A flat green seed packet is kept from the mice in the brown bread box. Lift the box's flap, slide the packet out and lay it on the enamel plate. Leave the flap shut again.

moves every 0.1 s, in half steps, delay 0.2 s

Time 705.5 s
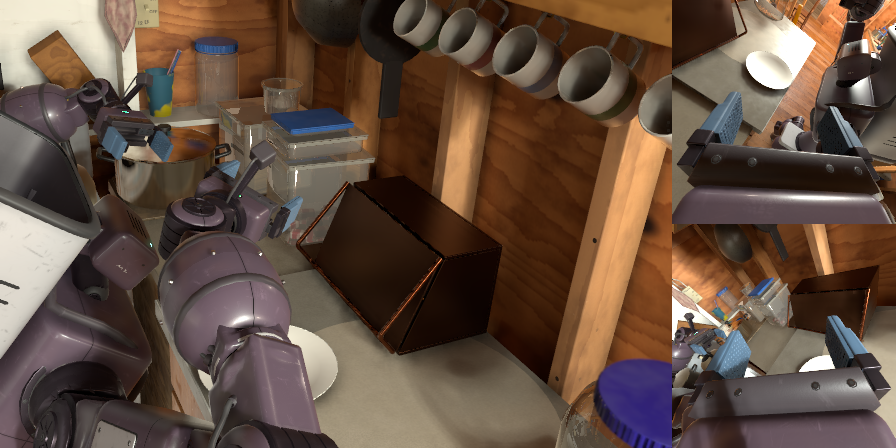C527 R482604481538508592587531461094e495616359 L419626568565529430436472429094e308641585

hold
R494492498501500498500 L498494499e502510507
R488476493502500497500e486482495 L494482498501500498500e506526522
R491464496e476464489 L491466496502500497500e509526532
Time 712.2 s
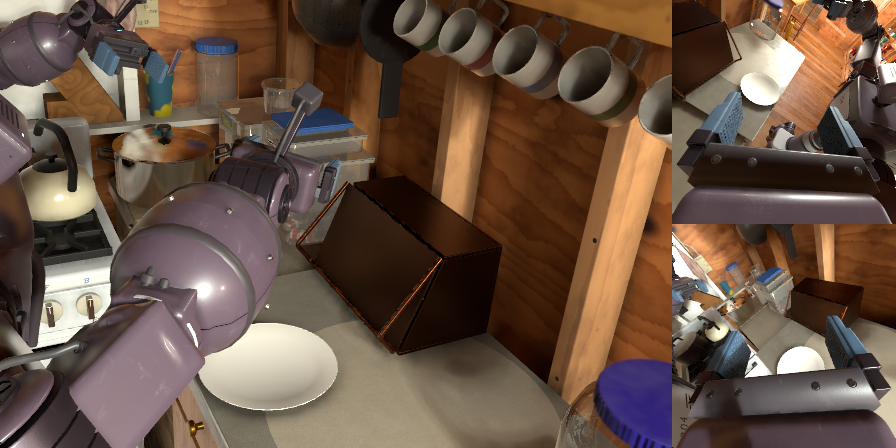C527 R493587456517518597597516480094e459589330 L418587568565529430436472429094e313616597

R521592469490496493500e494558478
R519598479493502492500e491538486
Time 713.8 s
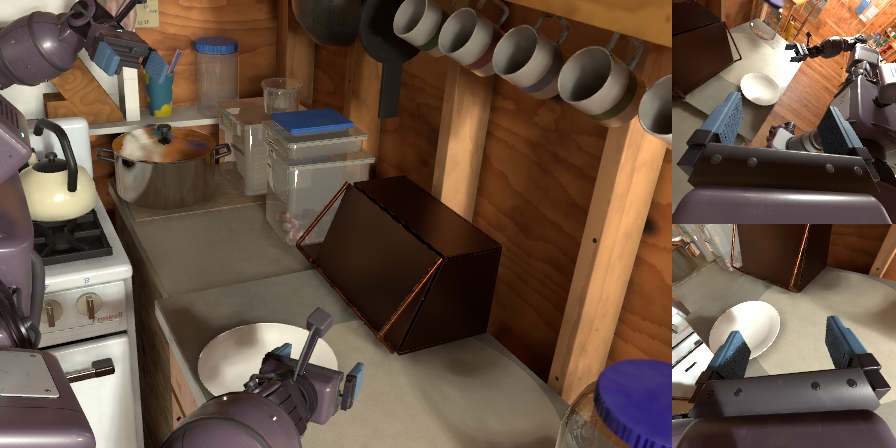C527 R504655450534528590594502465094e467608330 L419587568565529430436472429094e313616597

R505538519494512501500
R511534531494514501500
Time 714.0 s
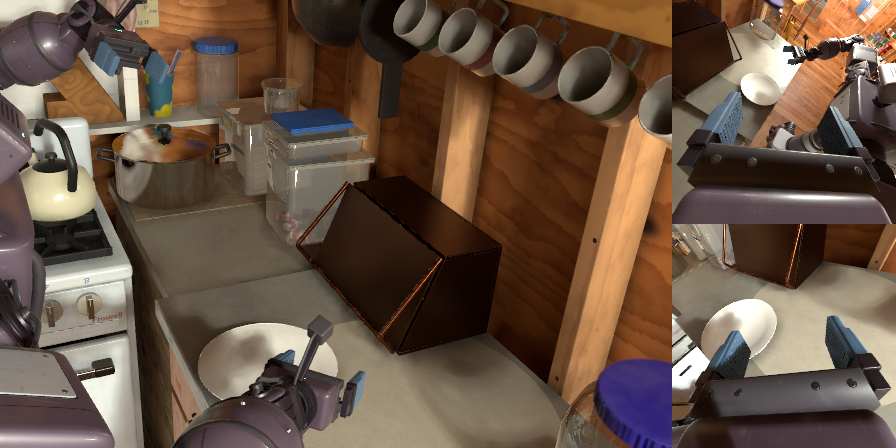C527 R505660452537529588592501461094e471611332 L418587568565529430436472429094e313616597

R520526553492520504500e555548550 L500500500
R522522570490524507500e567552567
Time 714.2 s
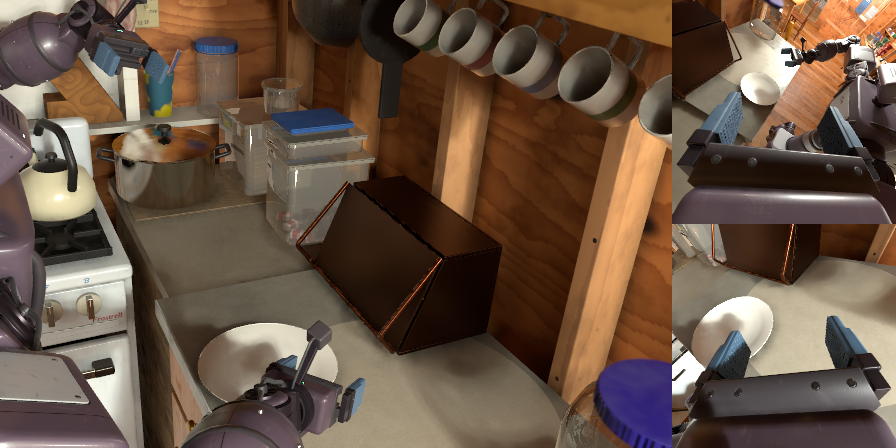C527 R506662455541531586590501457094e475615335 L418587568565529430436472429094e313616597

R524512581488526509500e575548587
R527500591488528509500e578540605
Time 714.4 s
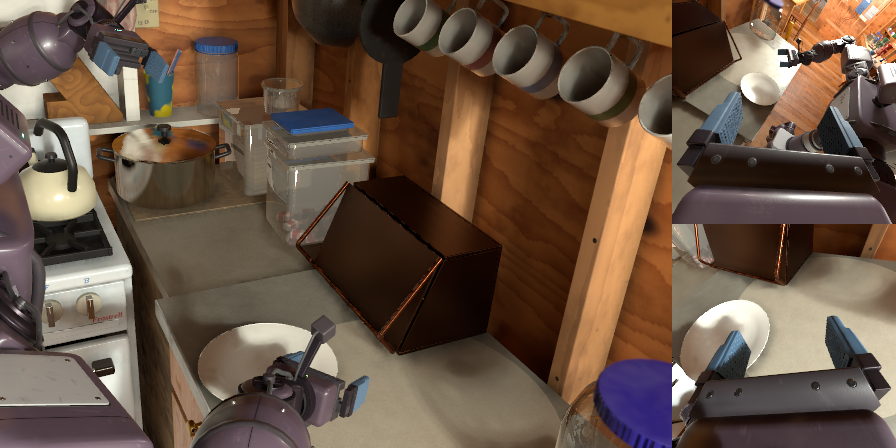C527 R508665462547535581586501449094e482621342 L418587568565529430436472429094e313616597

R526494595488530509500
R524494594488530509500
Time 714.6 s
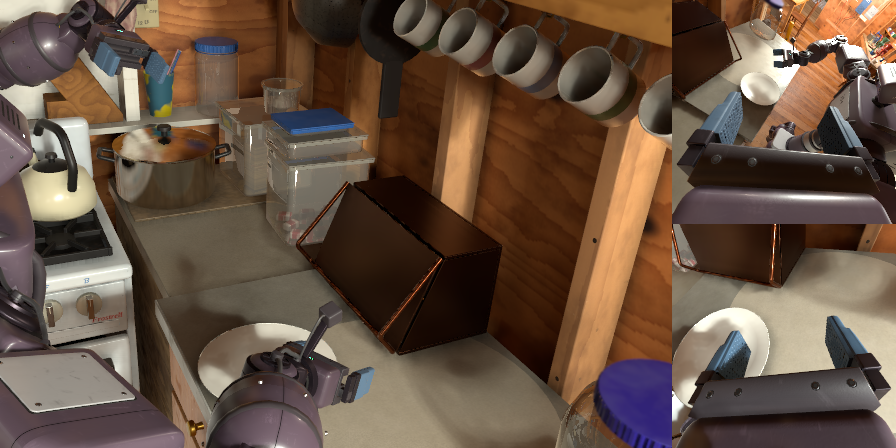C527 R512665474555541572579502439094e490626353 L419587568565529430436472429094e313616597

R525494589488528509500
R524492581490526510500
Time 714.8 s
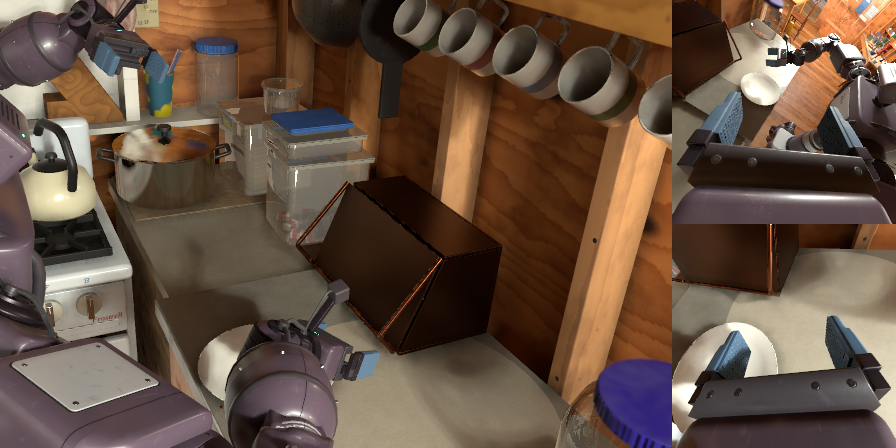C527 R514664482560545566573501432094e498630366 L418587568565529430436472429094e313616597

R519494565492520507500
R512496547495514504500
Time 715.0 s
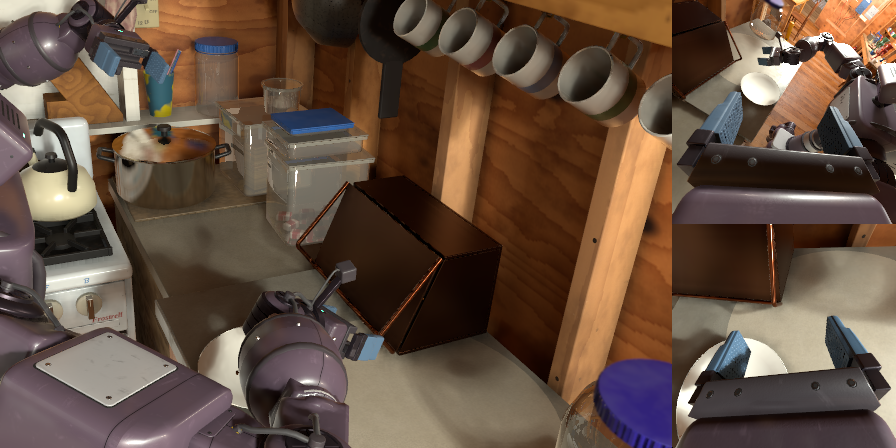C527 R517664491564550558567501425094e503632379 L419587568565529430436472429094e313616597

R506498522498508503500
R502498507
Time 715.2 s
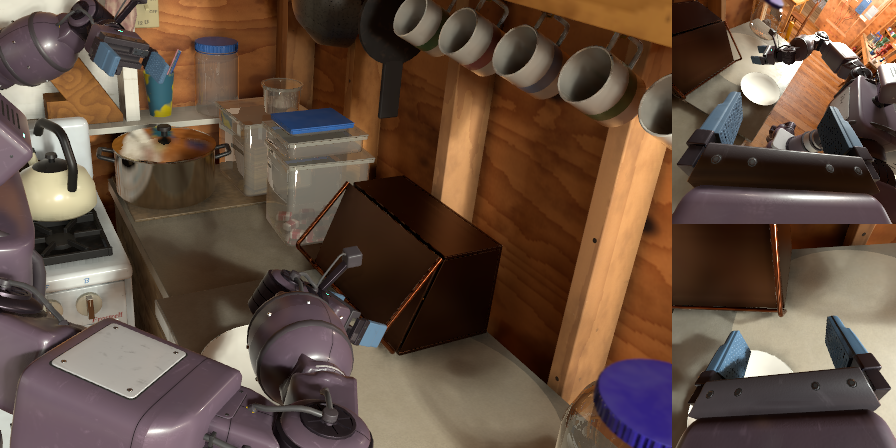C527 R518663496567552553562500422094e504632386 L418587568565529430436472429094e313616597

hold
hold
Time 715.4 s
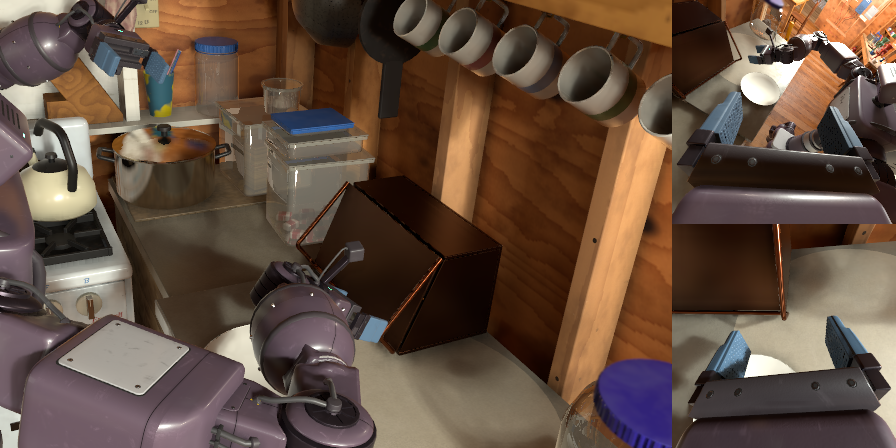C527 R518663497567553552561500421094e505632388 L418587568565529430436472429094e313616597

R507516508500506500488
R515532517499512502469
R522546527498516503500
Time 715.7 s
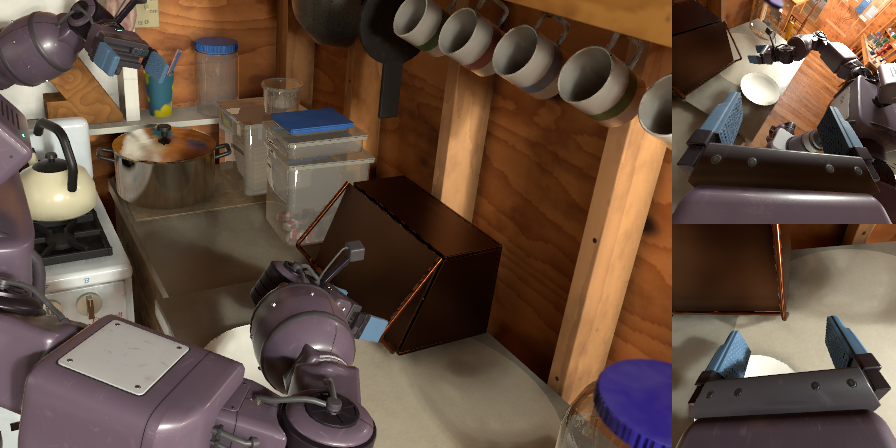C527 R519663498567553552561500421094e505633389 L418587568565529430436472429094e313616597

R526550532496520505460
R527550531498518503460
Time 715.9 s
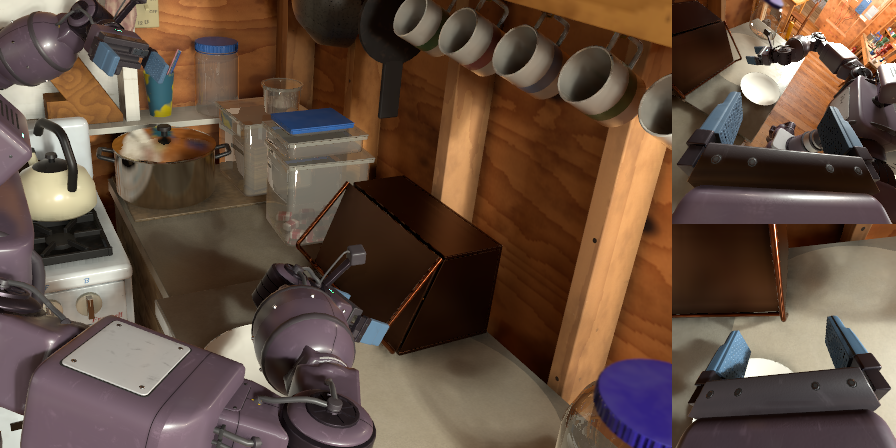C527 R521668500569554548557500418094e505637393 L418587568565529430436472429094e313616597

R529546527498514503460
R530540523499510502470
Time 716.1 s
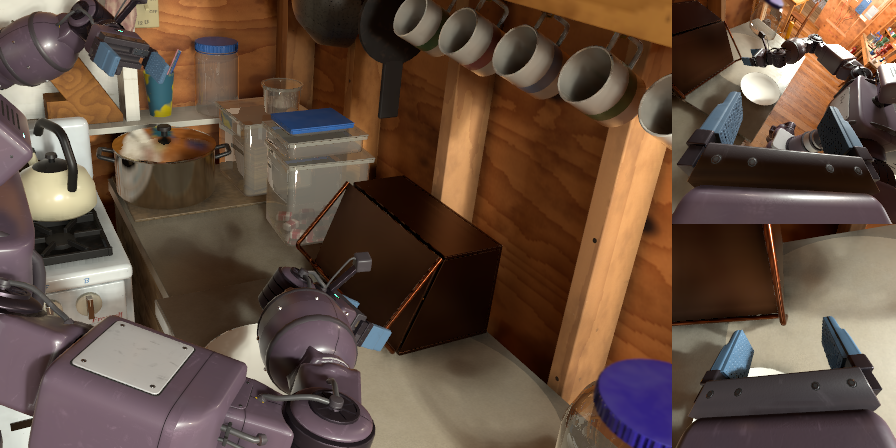C527 R524673504572556542550500414071e505640399 L419587568565529430436472429094e313616597

R528532519499508502476
R526526515
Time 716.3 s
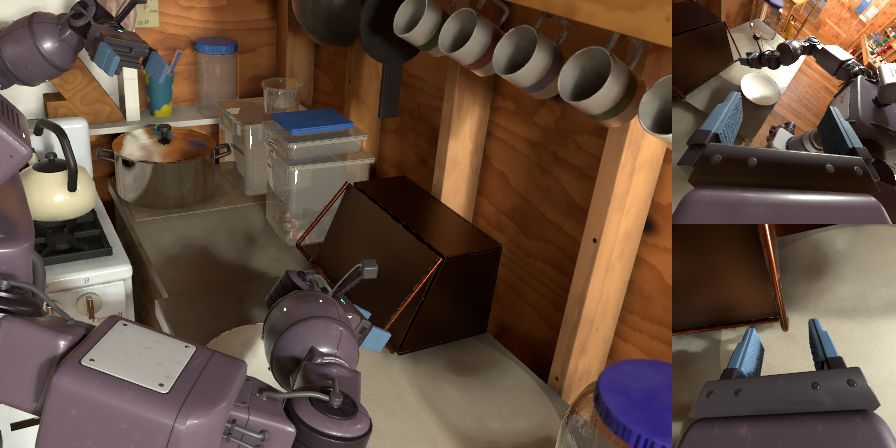C527 R527678506573557538546500411042e504643403 L418587568565529430436472429094e313616597

R523520513
R515512507
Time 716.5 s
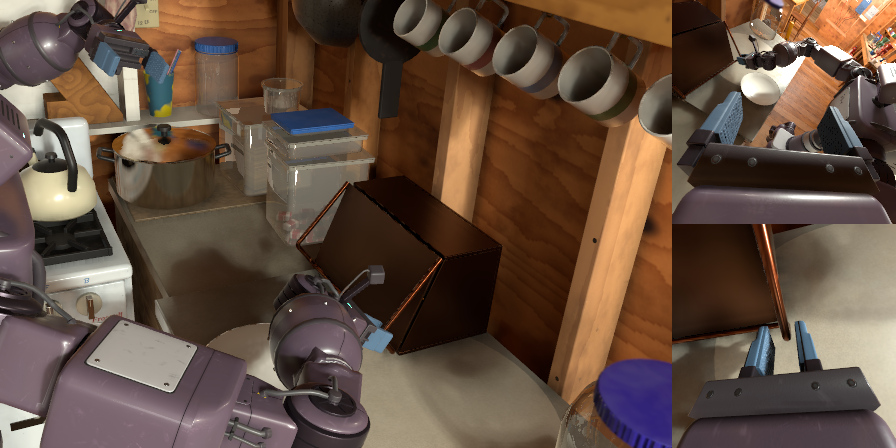C527 R531682509574557536544500410025e504644406 L418587568565529430436472429094e313616597

hold
hold
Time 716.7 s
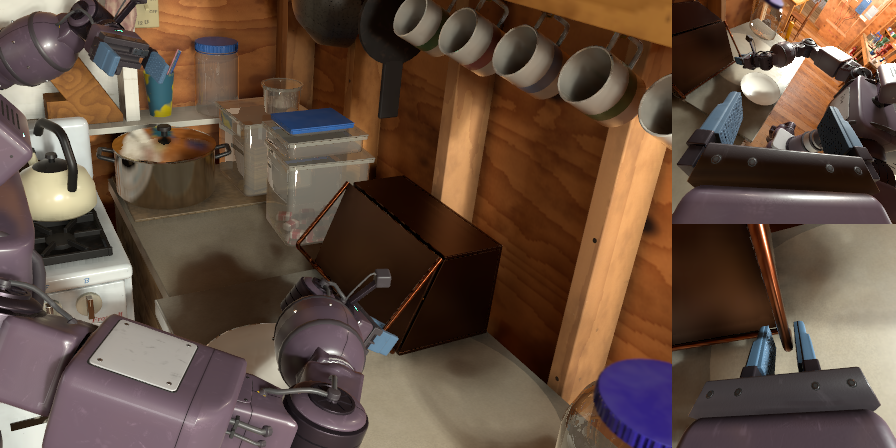C527 R533683510574557536544500410025e504645407 L418587568565529430436472429094e313616597

R497500500500500500484
R500500500
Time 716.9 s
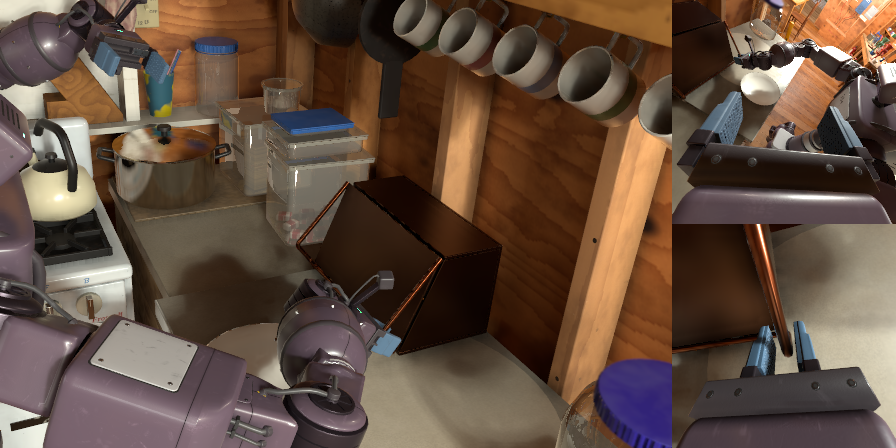C527 R533683510574557536544500410025e504645407 L418587568565529430436472429094e313616597

hold
hold
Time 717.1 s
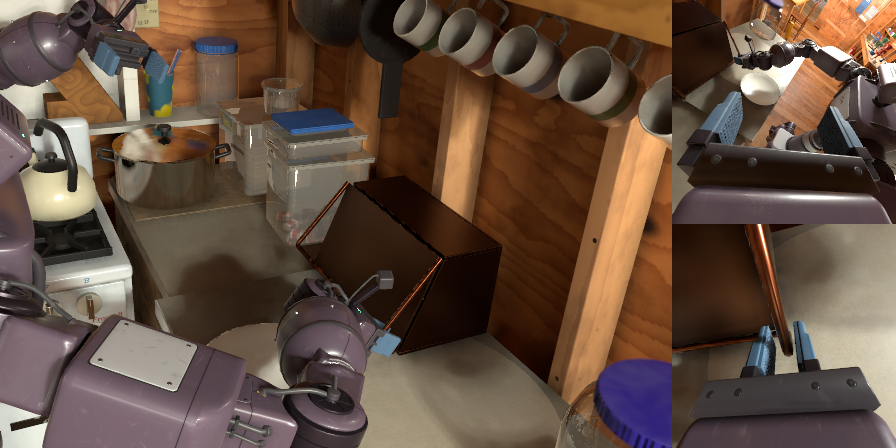C527 R533684510574557536544500410020e504645407 L418587568565529430436472429094e313616597

R498500503500500500497
hold
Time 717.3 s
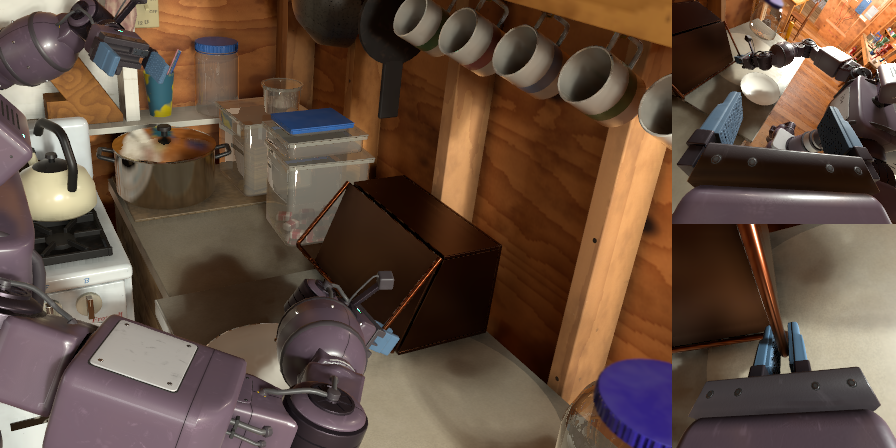C527 R533684509574557536544500410011e504645406 L418587568565529430436472429094e313616597

hold
R499500502498500499500
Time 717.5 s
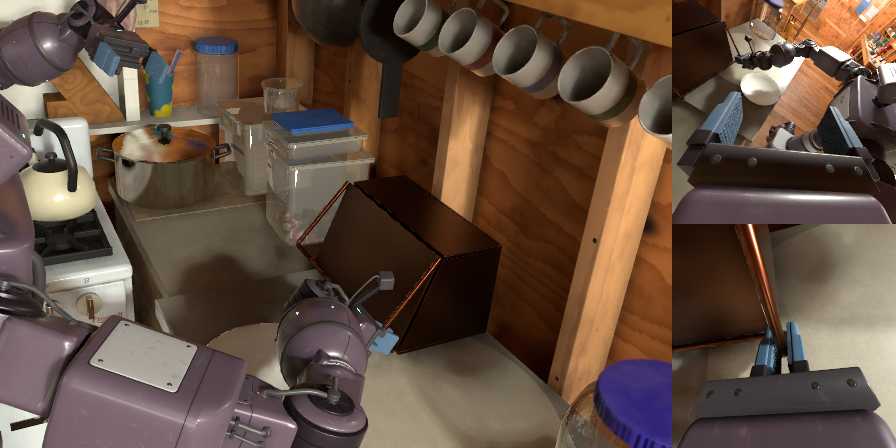C527 R533684510573557536544500410011e504645406 L418587568565529430436472429094e313616597

hold
R497498500 L502504501500498500500
R488488496 L508520509500494500500
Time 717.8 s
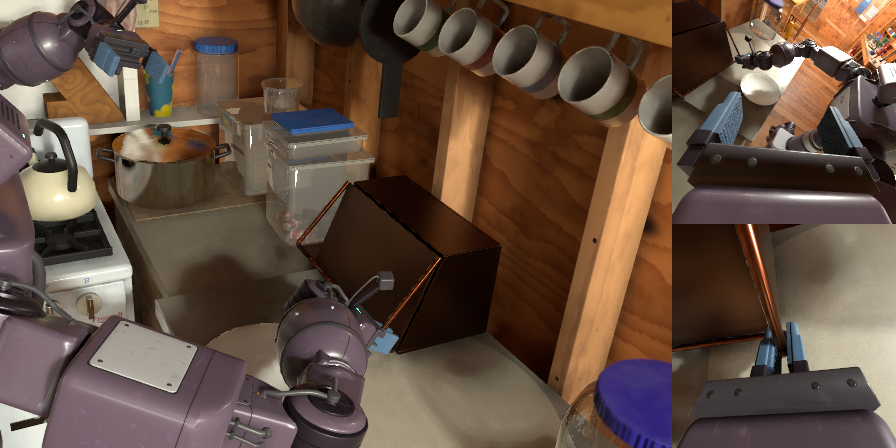C527 R533684510573557537545501411011e504645406 L418587568565529430436472429094e313616597

R477476490496502502500 L519540517502488501500
R466456482496502505500 L531560526503480500500
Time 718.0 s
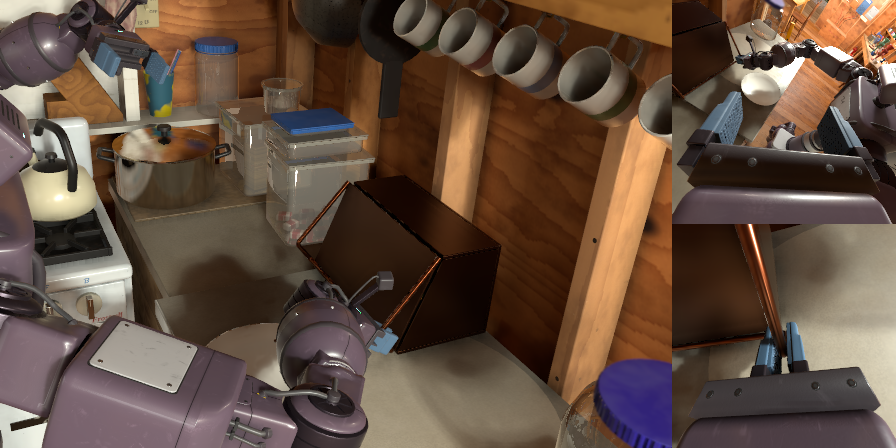C527 R531683509573558537545501411011e504645406 L420590569567529432438472427094e313617597

R459438478496502505500 L537576531503474500500
R457424477495502504500 L541584536504472501500
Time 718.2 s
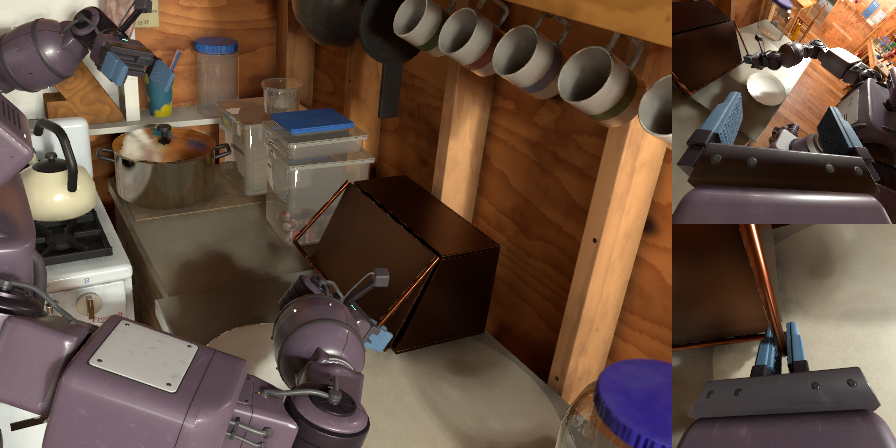C527 R527678507571560537545502411010e505643404 L424597572573530438444473421094e312618596

R462418481495502504500 L542588540506470499500e486492492
R469418484495502504500 L544588538506470499500e491488496
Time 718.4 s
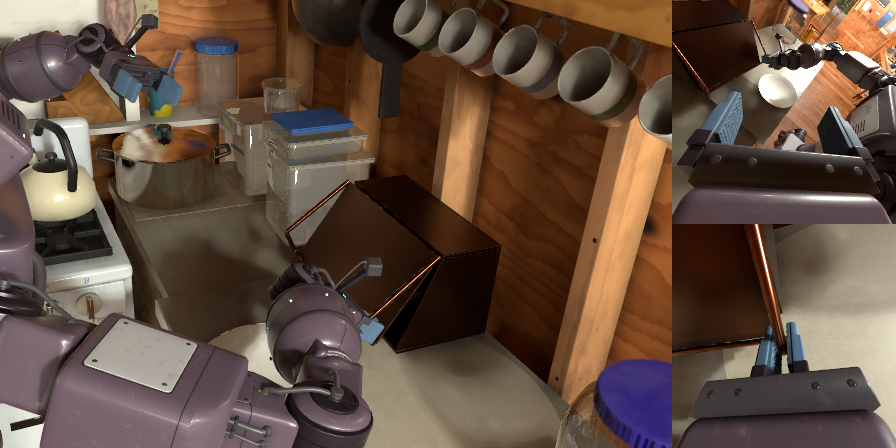C527 R522670505569562536545501411010e505639402 L429606576579531447453474416094e310619596

R476414489495502504500 L542588537504470501500e498480499
R485410493495502504500 L542588540504468501500
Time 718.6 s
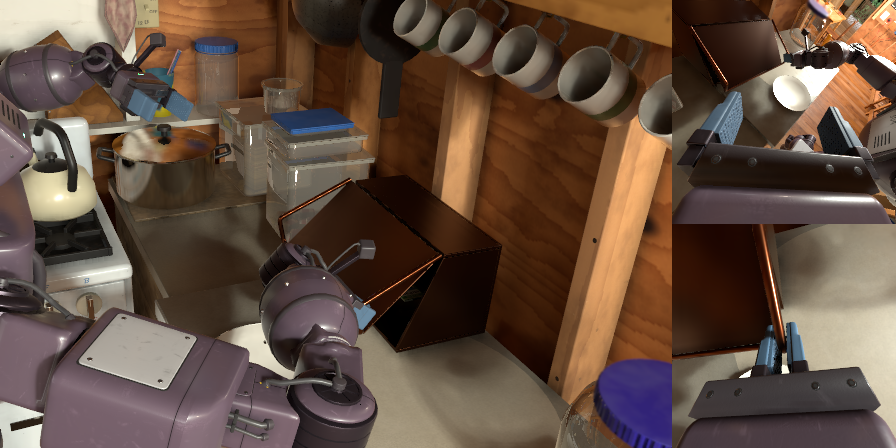C527 R519662503568565535545502411010e506634401 L433616580584532456462476411094e309618595

R491410498494502505500 L541590542504468501500
R503408502494500505500 L542588540504470498500
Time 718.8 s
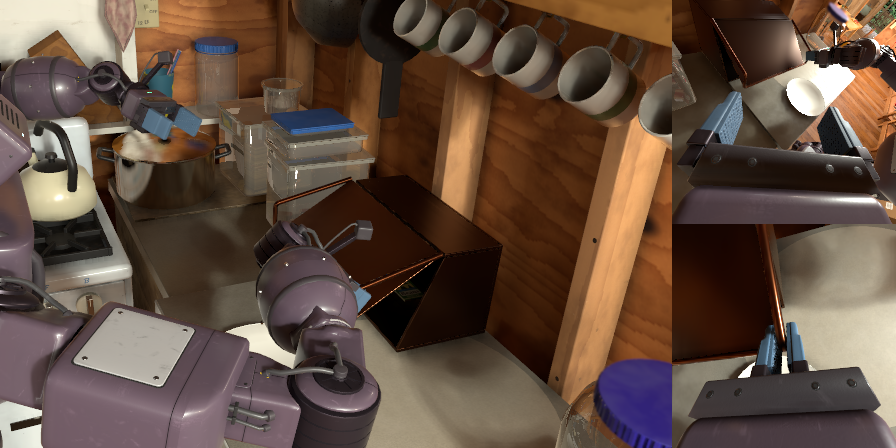C527 R517655502567566534544501410010e507629402 L437623583587532464470477407094e310615595

R510416507495500504503 L542584537504472498500
R511434508498500503497 L531566531504476501500
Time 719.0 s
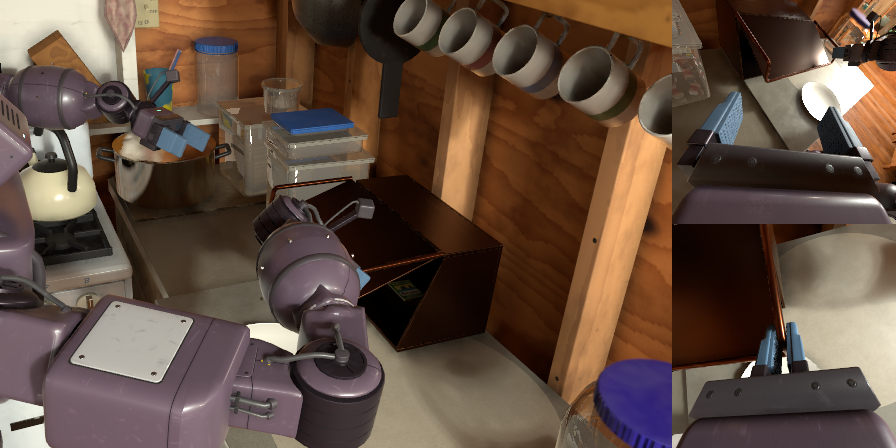C527 R518643502564569532544500410010e508623403 L442635588592532476483479404094e313611596

R513450510499500502500 L520544523503484502500
R514460508499500502497 L515534517502488501500
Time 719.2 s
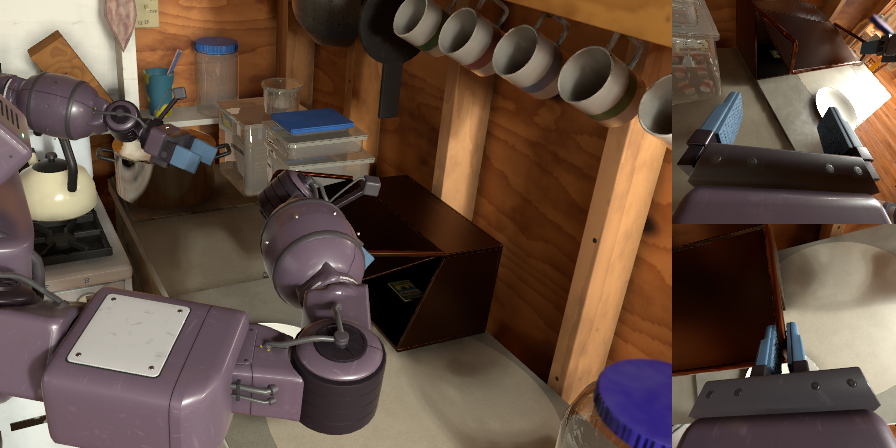C527 R519637503563571532545501410013e508619404 L445641591593533484490480402094e317606598

R512472507 L515532517501488498500
R514472505499500502500 L515528514503490500500
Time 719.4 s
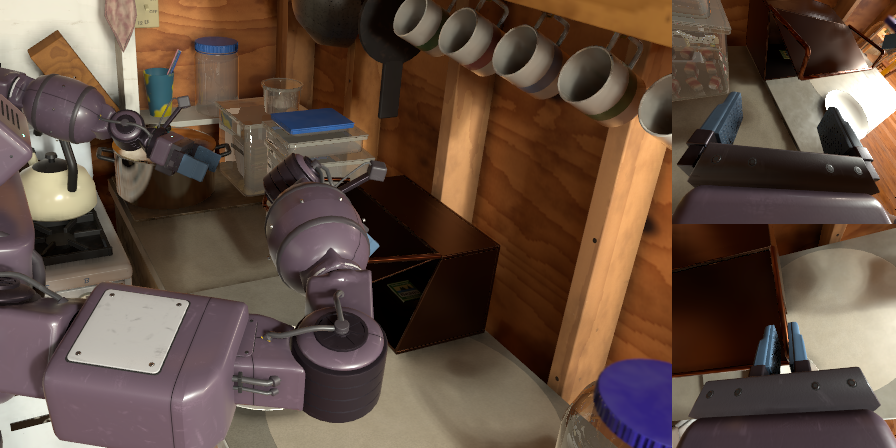C527 R520634504563571531544500410013e508617405 L447644592594533487493480402094e320604599

R508480503 L508518509502494501500
hold
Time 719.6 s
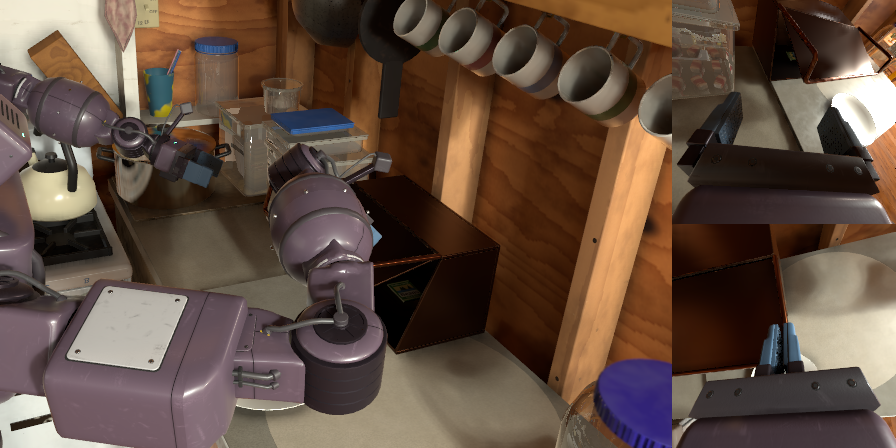C527 R522630504562572531544500410007e508615405 L449647594594533491497482402094e323603600

hold
hold
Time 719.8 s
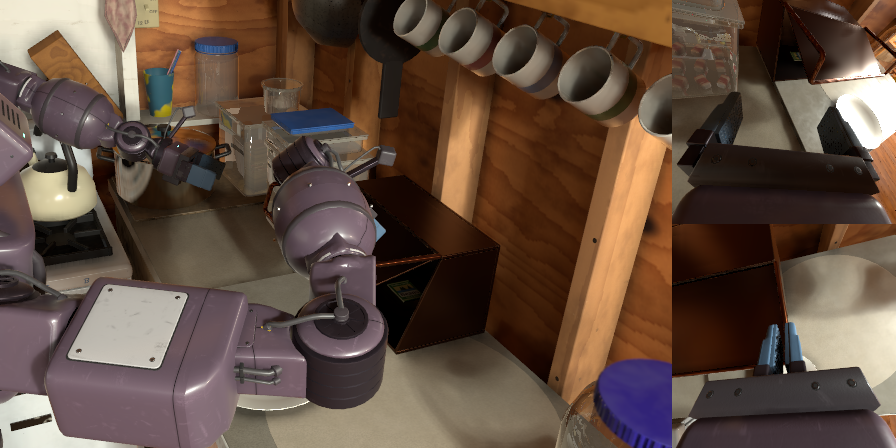C527 R522630504562572531544500410007e508615406 L449648594594533492498481402094e324602600

R488514493501500498533
R473528487502500497500
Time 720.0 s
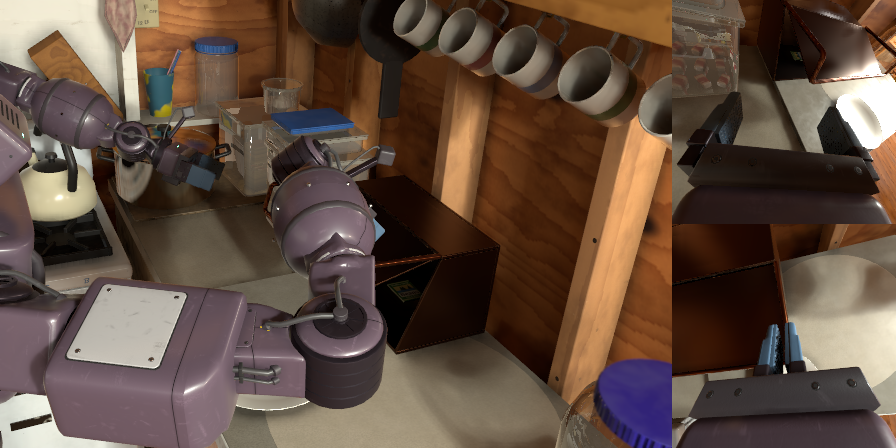C527 R522630504562572531544500410007e508615406 L449648594594533492498481402094e324602600

R465538481501500496500
R463540479502502494503
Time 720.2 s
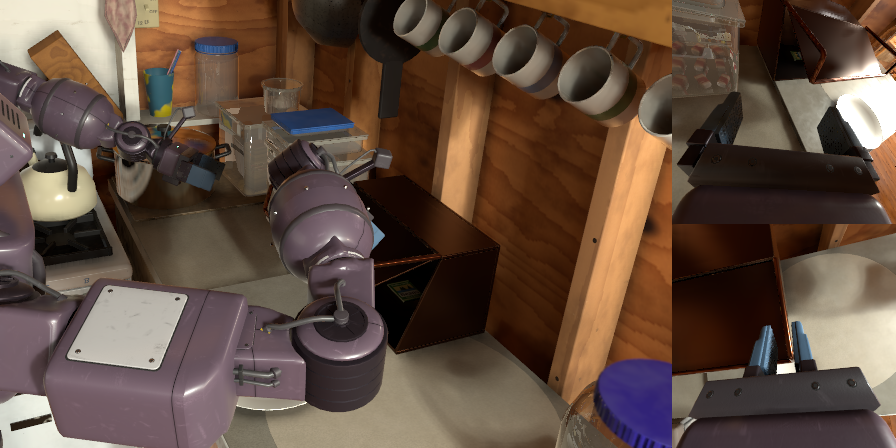C527 R519633503563571532545500410036e508616404 L448648594594533492498481402094e324602600

R468544483502502494500
R478544489502500497493
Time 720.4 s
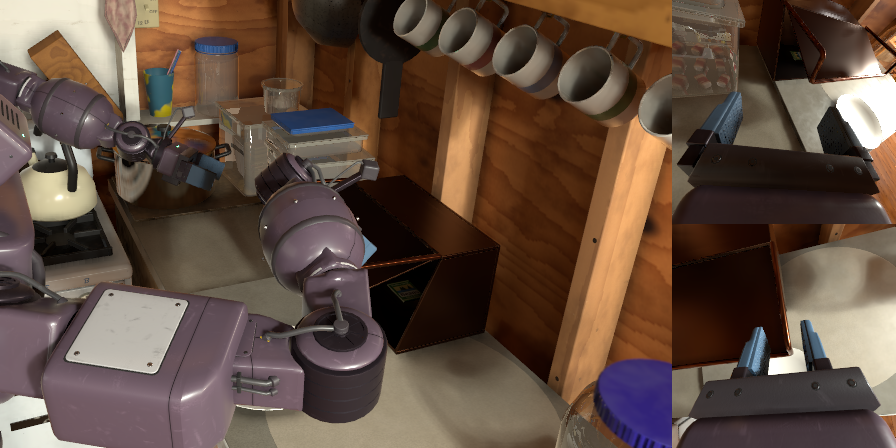C527 R515637501565569532544500410040e508619403 L449648594594533492498481402094e324602600

R498540499501500498500
R517534508500500500495
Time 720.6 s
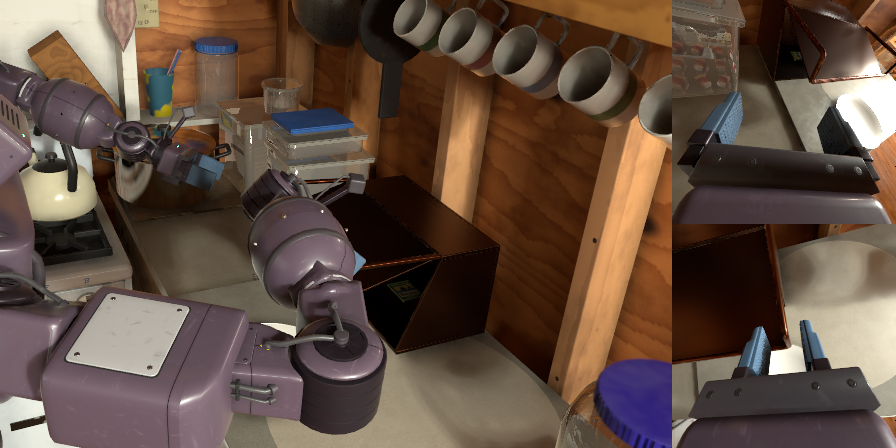C527 R512642499566568532544500410033e508621402 L448648594594533492498481402094e324602600

R523530513
R522526511
